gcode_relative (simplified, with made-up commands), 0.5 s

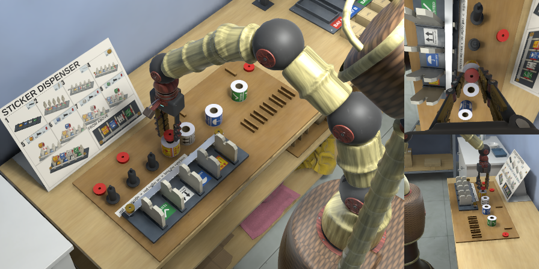R 640 19 118, 0 0 -100, 100 3 0, 38. Base. Camera -102 821 1492, 38 -49 -79, -80 -60 -1

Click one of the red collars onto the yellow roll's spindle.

G91 G1 X0.3 Y0.2 Z-7.8 A0.0 B0.0 C0.0 S29.0
